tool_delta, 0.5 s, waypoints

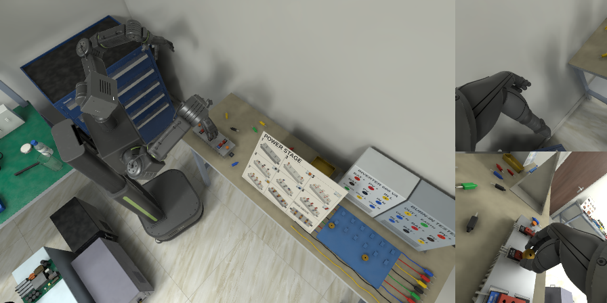R -152 1140 719, 0 100 0, 60 0 -80, 19, tips 13 21 105, 19 52 105, 3 54 105, -10 47 102, -23 49 92. L -392 898 1074, 0 100 0, -83 0 -56, 81, tips 13 10 103, 18 -89 104, 3 -90 105, -11 -90 102, -24 -88 86. Base. Camera 1211, -6 88 47, 100 7 0

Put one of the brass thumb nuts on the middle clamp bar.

R500500501500500501516t500494500i500511500m501509500r500515500l499515500 L500500500
